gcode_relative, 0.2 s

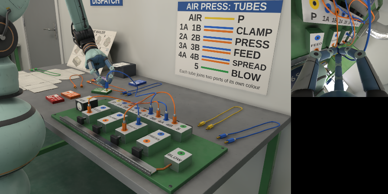R 298 -145 138, -32 -73 -61, -26 -55 79, 8, tips 0 -16 147, 11 1 144, -9 1 144. Base. Camera -382 -778 406, 78 52 -34, 55 -83 0

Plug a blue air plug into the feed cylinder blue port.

G91 G1 X-7.0 Y4.3 Z-7.9 A-0.1 B1.0 C-8.0 S0.0
